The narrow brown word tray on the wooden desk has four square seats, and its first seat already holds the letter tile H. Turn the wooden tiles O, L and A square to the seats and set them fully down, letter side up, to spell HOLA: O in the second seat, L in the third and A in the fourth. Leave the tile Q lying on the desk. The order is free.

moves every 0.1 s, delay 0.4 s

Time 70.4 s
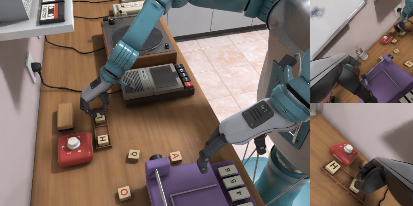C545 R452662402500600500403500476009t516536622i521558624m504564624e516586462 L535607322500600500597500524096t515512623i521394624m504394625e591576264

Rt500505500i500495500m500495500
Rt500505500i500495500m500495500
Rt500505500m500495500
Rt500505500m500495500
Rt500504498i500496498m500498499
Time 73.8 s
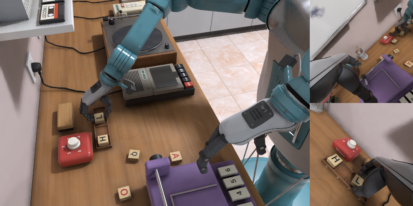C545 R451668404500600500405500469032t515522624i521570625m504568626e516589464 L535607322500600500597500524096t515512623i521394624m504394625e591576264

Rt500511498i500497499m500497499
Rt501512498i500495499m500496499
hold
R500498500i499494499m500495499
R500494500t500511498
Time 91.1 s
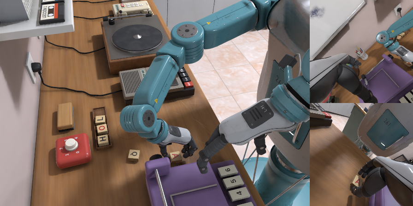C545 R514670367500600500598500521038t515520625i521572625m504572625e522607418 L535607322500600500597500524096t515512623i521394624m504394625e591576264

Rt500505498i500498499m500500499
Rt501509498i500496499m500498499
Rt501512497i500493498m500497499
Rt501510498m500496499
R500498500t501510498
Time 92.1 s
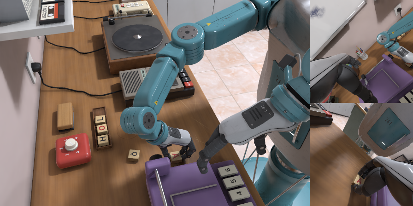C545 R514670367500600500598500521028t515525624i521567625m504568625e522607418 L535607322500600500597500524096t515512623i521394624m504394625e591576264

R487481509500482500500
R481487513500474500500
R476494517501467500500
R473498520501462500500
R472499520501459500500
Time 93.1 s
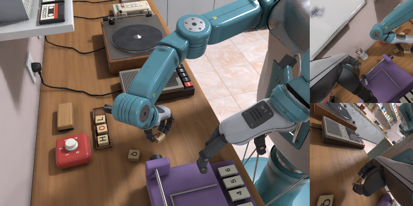C545 R497658379501600500552500585028t515525624i521567625m504568625e523597413 L535607322500600500597500524096t515512623i521394624m504394625e591576264

R471500520500459501500
R471500521500459501500
R472500521500460500500
R472500521500460500500
R472500521500459500500
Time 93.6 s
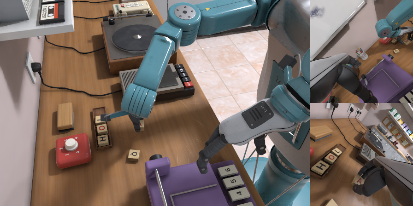C545 R482658390500600500481500598028t515525624i521567625m504568625e517594428 L535607322500600500597500524096t515512623i521394624m504394625e591576264

R472500521500459500500
R471501520500459500500
R471503521500460500500
R472504520499460500500
R473506520499461500500
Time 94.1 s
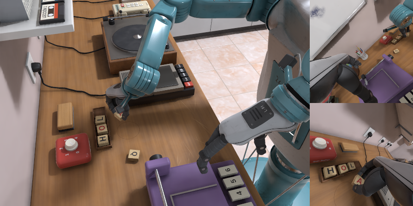C545 R467658400500600500420500560028t515525624i521567625m504568625e515588450 L535607322500600500597500524096t515512623i521394624m504394625e591576264

R476507518500466500500
R480507515500474500500
R486505509499482500500
R492504505499490500500
R496503502499495500500
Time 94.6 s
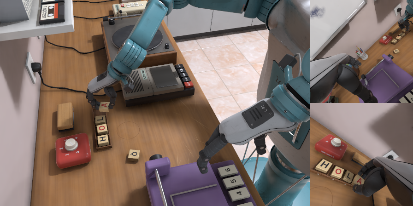C545 R453660410500600501400500495028t515525624i521567625m504568625e517589469 L535607322500600500597500524096t515512623i521394624m504394625e591576264

R499502501
R500501500
R500501500
hold
hold
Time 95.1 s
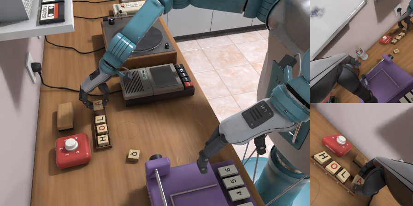C545 R449662413500600500403500476028t515525624i521567625m504568625e518591472 L535607322500600500597500524096t515512623i521394624m504394625e591576264

hold
R501503500
R501506499
R501509499
R500511499
R500511500
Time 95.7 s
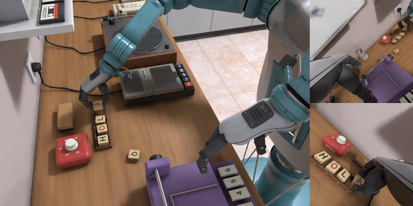C545 R449663413500600500403500477028t515525624i521567625m504568625e518591472 L535607322500600500597500524096t515512623i521394624m504394625e591576264

R500509500
R500506500
R500504500
R500502500
hold
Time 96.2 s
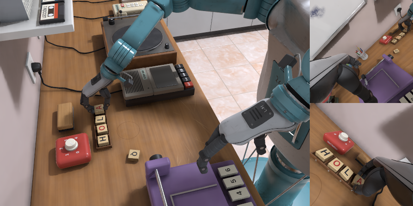C545 R450668413500600500403500477028t515525624i521567625m504568625e518594471 L535607322500600500597500524096t515512623i521394624m504394625e591576264

hold
Rt500505499i500497499m500498499
R500499500t500499500i500499500m500499500
Ri500501500m500501500
R500498500t500499500i500502500m500502500
Rt500499500i500503500m500503500
Rt500497500i500503500m500503500
Ri500503500m500504500
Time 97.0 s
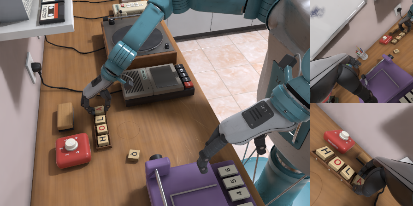C545 R450669413500600500403500477030t515523624i521568625m504568625e518594471 L535607322500600500597500524096t515512623i521394624m504394625e591576264

Ri500503500
hold
R500499500t500496500i500505500m500504500
R500497500t500492500i500508500m500508500
R500494500
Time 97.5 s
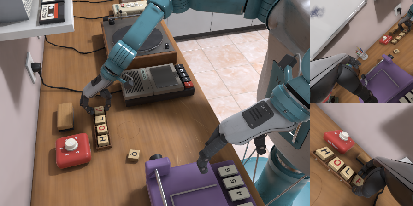C545 R450668413500600500403500477038t515520624i522573625m504574625e518594471 L535607322500600500597500524096t515512623i521394624m504394625e591576264

R501491499
R504488498
R510484497
R519482495
R528480493e505483510
R534480491
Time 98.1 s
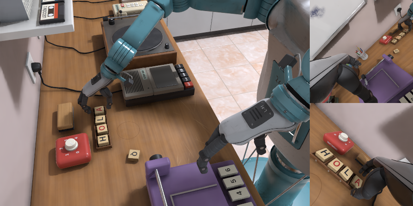C545 R450665412500600499403500476054t515513624i522581625m504581625e518592472 L535607322500600500597500524096t515512623i521394624m504394625e591576264

R536480490
R534483490
R527486492
R519490494
R511494497
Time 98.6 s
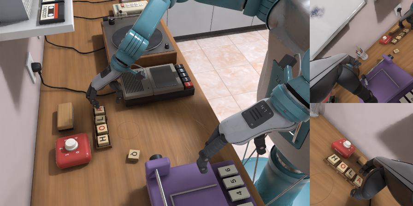C545 R463656409500600499403500477054t515512624i522581625m504581625e521585477 L535607322500600500597500524096t515512623i521394624m504394625e591576264

R505498499
hold
hold
hold
hold
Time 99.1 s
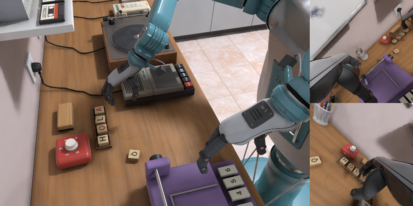C545 R474650406500600500403500477054t515512624i522581625m504581625e522582479 L535607322500600500597500524096t515512623i521394624m504394625e591576264

hold
hold
hold
hold
hold
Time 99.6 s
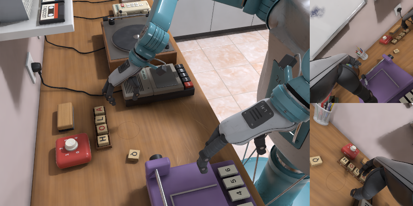C545 R474650406500600500403500477054t515512624i522581625m504581625e522582479 L535607322500600500597500524096t515512623i521394624m504394625e591576264

hold
hold
hold
hold
hold
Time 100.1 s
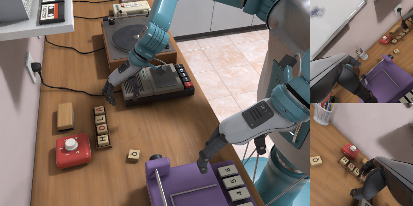C545 R474650406500600500403500477054t515512624i522581625m504581625e522582479 L535607322500600500597500524096t515512623i521394624m504394625e591576264

done
